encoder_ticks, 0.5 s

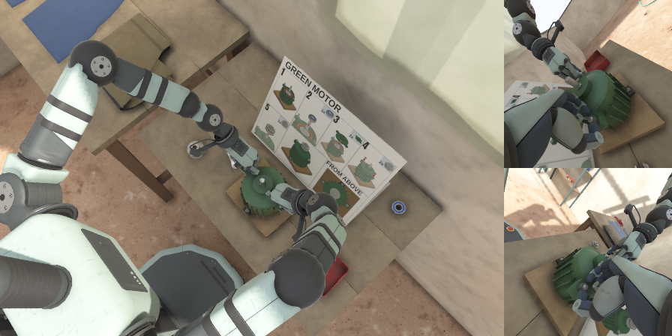R joints 110 9 11 83 -31 -34 -88, 489 -75 120, -2 4 -100, -18 98 4, 10, tips 15 23 90, 15 56 92, 5 36 62, -8 34 55. L joints 112 21 26 97 -8 -15 -84, 489 69 121, 0 -5 -100, -23 97 -5, 11, tips 14 -23 90, 14 -56 92, 5 -37 62, -8 -34 55. Torso joints 769. Base. Camera 318 -271 1136, 17 30 -94, 75 -66 -8
3305,2150,2171,2994,1699,1657,1049,10,15,23,90,15,56,92,5,36,62,-8,34,55,3319,2288,2347,3154,1959,1883,1087,11,14,-23,90,14,-56,92,5,-37,62,-8,-34,55,769,0,0,2048

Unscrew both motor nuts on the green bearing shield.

3401,2179,2270,3334,2016,2321,1578,10,15,23,91,15,56,91,5,36,62,-8,33,55,3191,2087,2274,2726,1790,1234,729,11,14,-23,90,14,-55,92,5,-37,62,-8,-34,55,768,0,0,2048
